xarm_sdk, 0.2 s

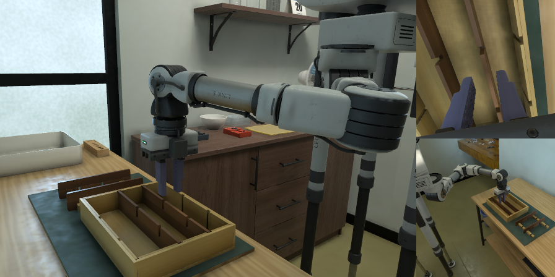R 687 -66 901, 1 0 -100, -100 -8 -1, 26. Base. Camera 950 529 1166, -50 -83 -23, -86 51 2
arm.set_servo_cartesian([687.1, -65.9, 901.1, -179.5, 0.1, -85.1])
arm.set_gripper_position(203)
base.move(0.0, 0.0, 0.0)

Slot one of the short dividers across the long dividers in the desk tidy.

arm.set_servo_cartesian([695.0, -87.3, 922.1, -180.0, 0.2, -94.7])
